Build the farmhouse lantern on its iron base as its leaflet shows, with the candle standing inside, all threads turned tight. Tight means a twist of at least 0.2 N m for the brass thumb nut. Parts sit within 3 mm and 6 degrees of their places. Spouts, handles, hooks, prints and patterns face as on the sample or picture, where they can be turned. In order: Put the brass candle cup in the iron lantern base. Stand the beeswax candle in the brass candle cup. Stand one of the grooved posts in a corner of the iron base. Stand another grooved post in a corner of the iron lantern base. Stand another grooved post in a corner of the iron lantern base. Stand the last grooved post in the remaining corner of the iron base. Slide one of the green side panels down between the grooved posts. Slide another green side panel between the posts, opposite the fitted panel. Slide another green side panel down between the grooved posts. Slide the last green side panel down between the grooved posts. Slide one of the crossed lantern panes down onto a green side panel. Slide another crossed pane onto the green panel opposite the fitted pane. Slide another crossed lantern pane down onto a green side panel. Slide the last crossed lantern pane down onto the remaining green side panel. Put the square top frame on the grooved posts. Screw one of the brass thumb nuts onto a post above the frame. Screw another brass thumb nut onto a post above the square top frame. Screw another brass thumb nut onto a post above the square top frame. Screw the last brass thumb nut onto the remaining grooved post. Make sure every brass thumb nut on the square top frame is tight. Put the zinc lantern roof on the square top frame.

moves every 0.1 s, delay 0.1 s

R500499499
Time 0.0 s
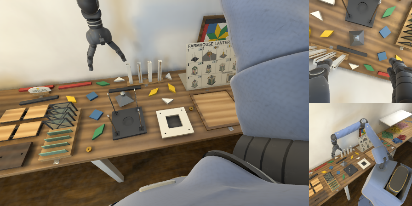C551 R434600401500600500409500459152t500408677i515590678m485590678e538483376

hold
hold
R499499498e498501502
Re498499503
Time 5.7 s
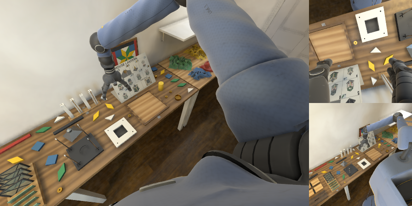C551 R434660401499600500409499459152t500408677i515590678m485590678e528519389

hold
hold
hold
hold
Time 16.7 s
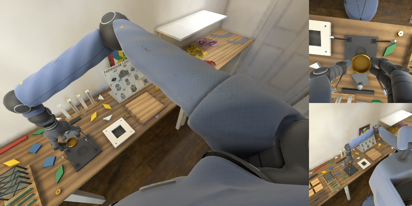C551 R379680321500600499432500427050t500464676i515536678m485536678e467549365

R501526499
R500524499
R500517500
hold
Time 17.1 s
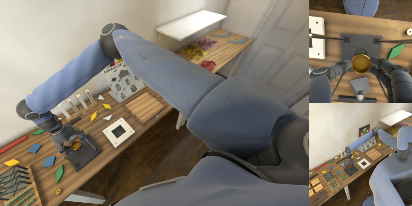C551 R379692321500600500431500427050t500464676i515536678m485536678e466556364

hold
hold
hold
hold
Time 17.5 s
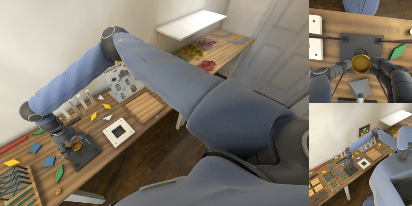C551 R379694321500600500431500427050t500464676i515536678m485536678e465558364

R500499499
hold
R501500499
hold
R501499499
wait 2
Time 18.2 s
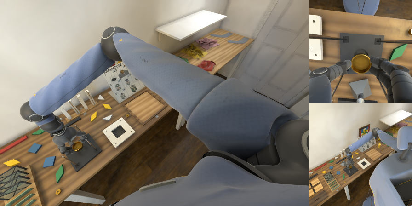C551 R380694322500600500431500427050t500464676i515536678m485536678e466558364

R501507498500499499500
R501516497
R501523497
R501525498e497517496
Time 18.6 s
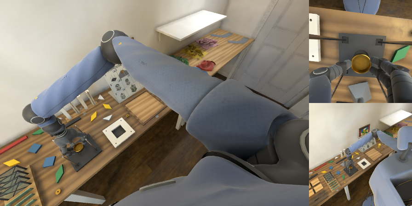C551 R380699321501600499432500427050t500464676i515536678m485536678e465561363

R501523499e497515496
R500518498
R501512499
R501507500
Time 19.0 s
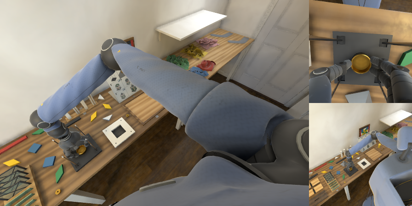C551 R380709321501600499432500427050t500464676i515536678m485536678e463567362

R500503499
R500500499
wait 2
Rt500510498i500491498m500491498
Rt500503499i500497499m500497499
Rt500499500i500501500m500501500
Rt500498500i500502500m500502500
Rt500497500i500503500m500503500
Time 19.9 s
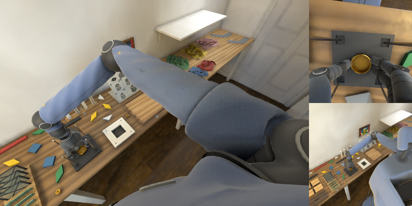C551 R380710321500600500432500427053t500462676i515537678m485537678e463568362

Rt500496500i500504500m500504500
Rt500494500i500506500m500506500
Rt500496500i500504500m500504500
hold
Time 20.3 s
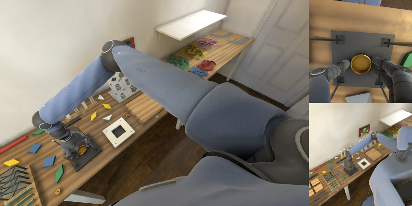C551 R380710321501600500432500427063t500457676i515542678m485542678e463569361

hold
R500497499
R500487499
R500473499
R500458499500501500500e504471506
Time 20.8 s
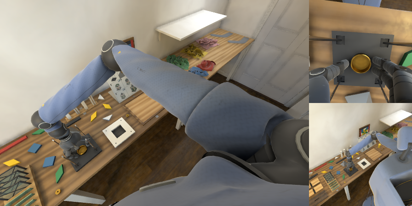C551 R380708321500600500432500427065t500456676i515543678m485543678e464567362

R500446499500502500500
R500439499500505500500
R500438499500507499500
R500436499500508499500e508463505
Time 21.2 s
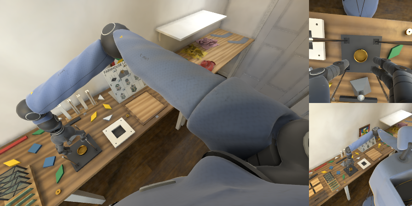C551 R380690321500600500430500428065t500456676i515543678m485543678e467553365

R501439501500509499500e508463504
R513455515500510499500e519471511
R527474532500510499500e531468517
R537490543499510500500e540475521
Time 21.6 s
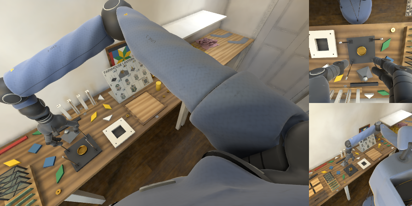C551 R381664322500600500422500438065t500456676i515543678m485543678e473538369

R540495547499510500500e547488525
R542499547500510499500e548499525
R541501547500509499500e547500522
R540503546500509499500e547501520
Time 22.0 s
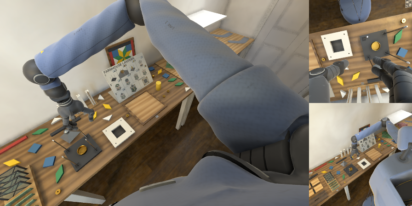C551 R399660344500600500412500452065t500456676i515543678m485543678e492530379

R539504546501510500500e547503518
R539505546501510500500e544505515
R540507546500509499500e543506513
R540508546500509499500e541507511
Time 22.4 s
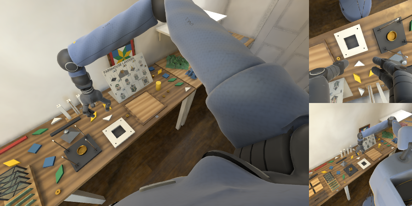C551 R416662365500600500406500466065t500456676i515543678m485543678e513531387

R539507546500509500500e540506509
R539507546501509500500
R540507546501509500500
R540507545501510499500e540516506
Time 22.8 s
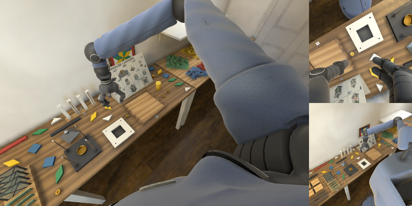C551 R434666386500600499402500479065t500456676i515543678m485543678e532533391

R540507546500510499500e536514504
R539508546500509500500e532509502
R539507546501509500500
R540507546501509499500
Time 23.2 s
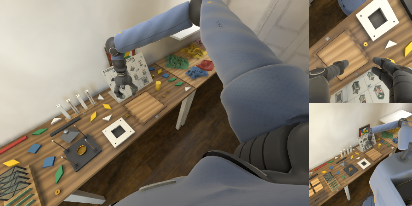C551 R449669405500600499400500492065t500456676i515543678m485543678e548537393

R539506546501509499500
R539506546501510500500e522508500
R540507545501510500500e520506499
R540507545501509500500e516507499
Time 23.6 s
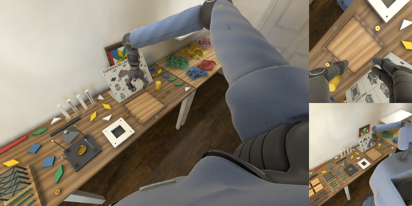C551 R469674428500600499400500508065t500456676i515543678m485543678e560541393

R540507546501509500500
R538505547501509500500
R539508545501509499500
R538507544501509499500e498513501
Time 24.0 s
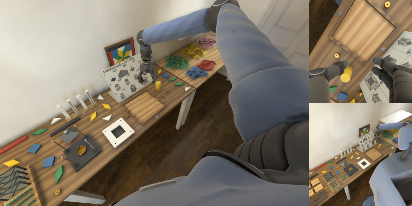C551 R486677450500600499402500522065t500456676i515543678m485543678e567544392

R537507543501509499500e494512502
R533508539502508500500e493515501
R528510532502507500500e489518501
R518514520e488518501
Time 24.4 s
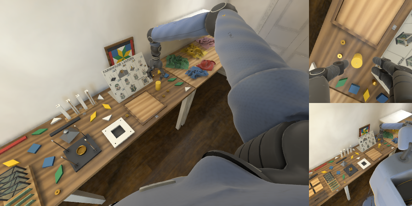C551 R502681469500600499406500535065t500456676i515543678m485543678e566549392

R507518507501502499500
R501512500
hold
hold
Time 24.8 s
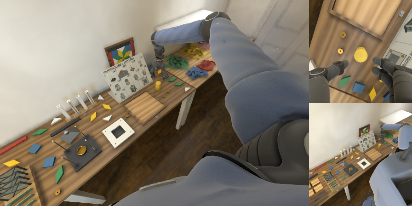C551 R508689475501600499408501539065t500456676i515543678m485543678e563555392

hold
hold
hold
hold
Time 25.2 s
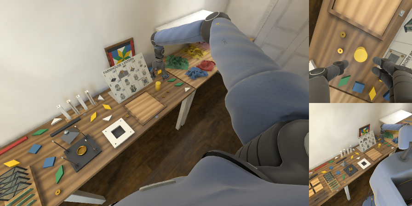C551 R508689475501600500408501539065t500456676i515543678m485543678e564555393

hold
R499497498
hold
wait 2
R498506492500500501500
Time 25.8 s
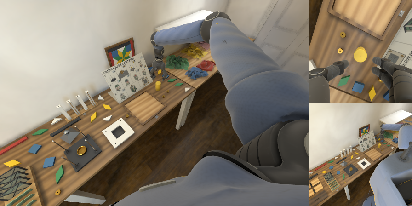C551 R507689475501600500408501539065t500456676i515543678m485543678e564555392

R498514487
R499521489
R499523495
R499520498
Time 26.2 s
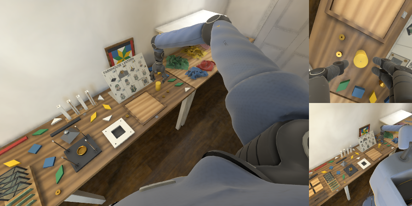C551 R507693472500600500408500539065t500456676i515543678m485543678e565558392

R500515498
R500506498
R500500498501500500500
hold
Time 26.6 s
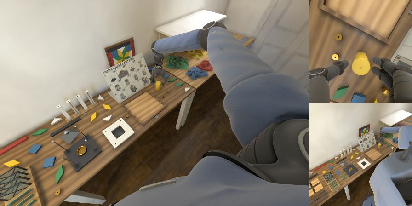C551 R507702471500600500408500539065t500456676i515543678m485543678e564563392

hold
Rt500504500i500496500m500496500
Rt500505500i500495500m500495500
Ri500495500m500495500
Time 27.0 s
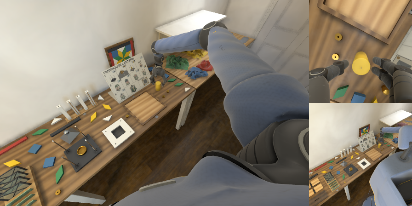C551 R507702472500600500408500539064t500456676i515542678m485543678e564563392

Rt500505500i500495500m500495500
Rt500505500i500495500m500495500
Rt500505500i500495500m500495500
Rt500505500i500495500m500495500
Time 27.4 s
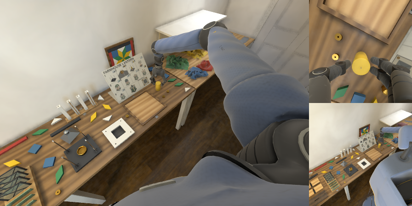C551 R507702472500600500408500539051t500463676i515536678m485536678e564563392

Rt500505500i500495500m500495500
Rt500505500i500495500m500495500
Rt500499500i500495500m500501500
Rt500503499i500498499m500498499
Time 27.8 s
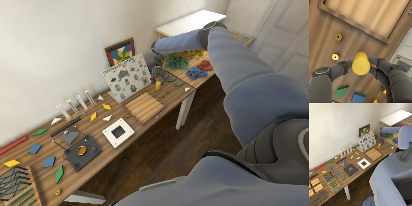C551 R507702472500600500408500539042t500467677i515531678m485532678e564563392

Rt500507498i500496499m500495499
R500497498t500511497i500494498m500492498
R499487498
R498476496i500493498e501487500
R494467486500496500500
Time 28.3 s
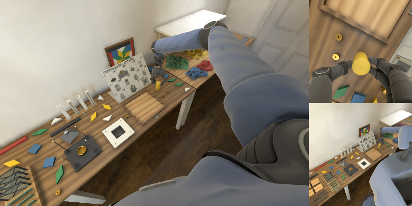C551 R507700471500600500408500539040t500468676i515530678m485531678e565562392

R489462474500492500500
R484462463500490500500
R481465456499488500500
R478467453499487500500e510477497
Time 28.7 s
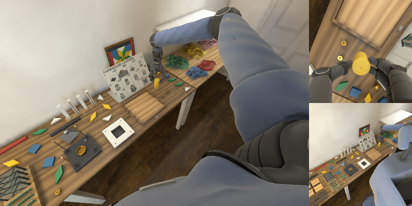C551 R503685461500600501405499530040t500468676i515530678m485531678e573549391

R478468453499487500500e505478498
R478469452499486500500e503479498
R477469451499486500500
R478472450499487499500
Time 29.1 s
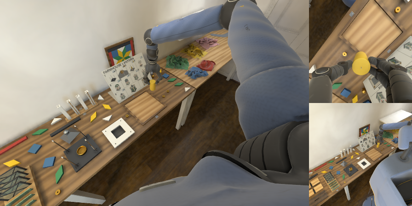C551 R493672441499600501400499510040t500468676i515530678m485531678e579538390

R477469451499487500500
R477470450499487500500e497482498
R477470451499486500500e492483499
R477470451498486500500e490484499
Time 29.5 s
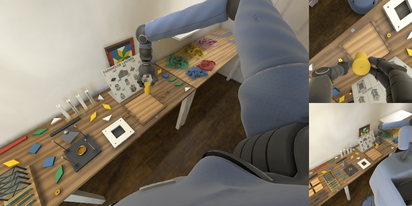C551 R486661423499600501400500492040t500468676i515530678m485531678e580529388

R477470451498487500500e488484499
R479472454499488500500e488483498
R480475459499489500500
R485480468499491500500
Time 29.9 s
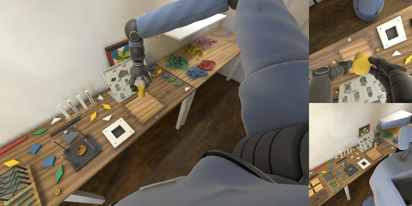C551 R476648402499600501404500472040t500468676i515530678m485531678e576520388

R490486478499494499500
R494493488499497499500
hold
hold
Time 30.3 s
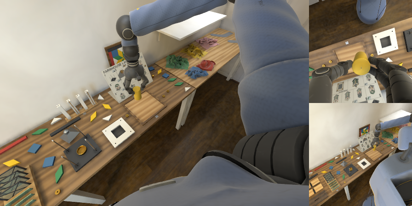C551 R471641390500600500408500461040t500468676i515530678m485531678e572516388

hold
hold
B499500506
B497500518
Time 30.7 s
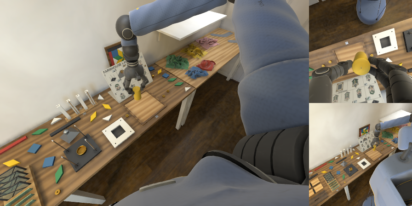C551 R471641390500600500408500461040t500468676i515530678m485531678e572516387

B495500530
B494499541
B492499552
R500498498 B490499561
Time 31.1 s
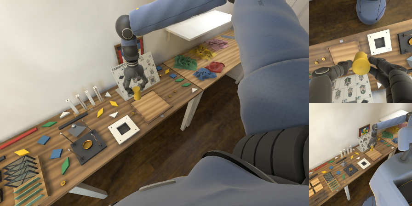C551 R471641390500600500408500461040t500468676i515530678m485531678e571516387

B489499567
B489499572
B489499575
B489499575
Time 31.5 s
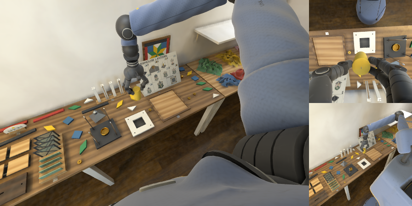C551 R471641390500600500408500461040t500468676i515530678m485531678e572516387

B488499573
B489499570
B490499564
B491500556
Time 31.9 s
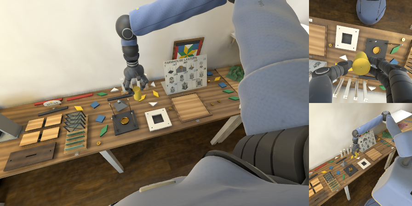C551 R471641390500600500408500461040t500468676i515530678m485531678e568516388

B493500546
B495499535
R499498499500500501500 B496499523
R500498499 B498500511
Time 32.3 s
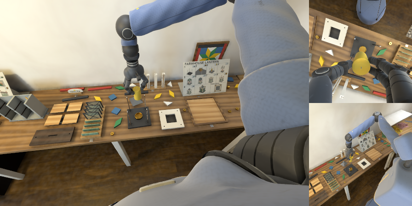C551 R471641390500600500408500461040t500468676i515530678m485531678e572516388

hold
hold
hold
R500506499500506500500
